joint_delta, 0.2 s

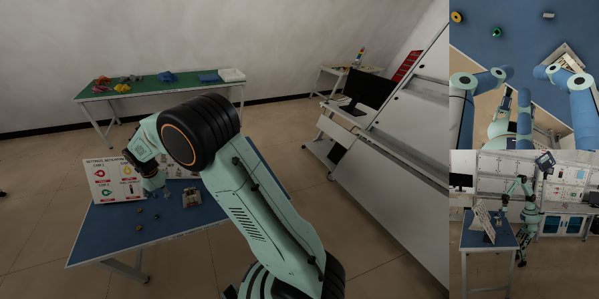R joints -22 32 93 -4 49 118, 491 197 156, 0 -1 -100, -7 -100 1, 28, tips 0 -22 146, 19 11 147, -19 11 147. Torso joints 290. Base. Camera 41 164 748, 61 -41 -68, -56 -83 0

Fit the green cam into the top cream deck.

R455558460492485446501t500500500i500500500m500500500 B500500500
